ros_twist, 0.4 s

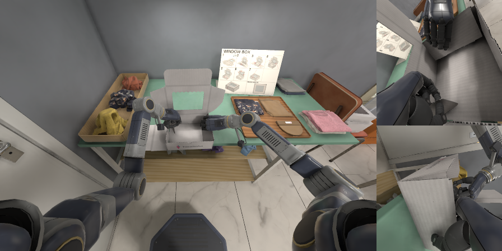R 578 -108 45, 64 18 -75, -20 98 7, 22, tips 14 32 123, 20 72 126, 4 67 126, -13 61 121, -28 63 109. L 576 82 45, 12 5 -99, -47 88 -1, 0, tips 18 -38 106, 20 -50 107, 6 -45 62, -10 -43 56, -22 -42 51. Base. Head 0 49. Camera 109 1 586, 66 0 -75, 0 -100 0

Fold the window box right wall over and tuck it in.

right_twist: {linear: {x: 0.000, y: 0.000, z: -0.008}, angular: {x: -0.04, y: 0.00, z: -0.05}}
right_gripper: {position: 0.009}
right_thumb: {thumb_x: -0.009, thumb_y: -0.059, thumb_z: 0.032}
right_index: {index_x: 0.000, index_y: 0.047, index_z: 0.016}
right_middle: {middle_x: 0.000, middle_y: 0.027, middle_z: 0.014}
right_ring: {ring_x: 0.000, ring_y: 0.000, ring_z: 0.000}
right_little: {little_x: 0.000, little_y: 0.000, little_z: 0.000}
left_twist: {linear: {x: 0.000, y: 0.001, z: 0.000}, angular: {x: 0.00, y: 0.00, z: 0.00}}
left_gripper: {position: 0.000}
left_thumb: {thumb_x: 0.000, thumb_y: 0.000, thumb_z: 0.000}
left_index: {index_x: 0.000, index_y: 0.000, index_z: 0.000}
left_middle: {middle_x: 0.000, middle_y: 0.000, middle_z: 0.000}
left_ring: {ring_x: 0.000, ring_y: 0.000, ring_z: 0.000}
left_little: {little_x: 0.000, little_y: 0.000, little_z: 0.000}
cmd_vel: {linear: {x: 0.000, y: 0.000}, angular: {z: 0.000}}
head: {pan: 0.00, tilt: 0.00}
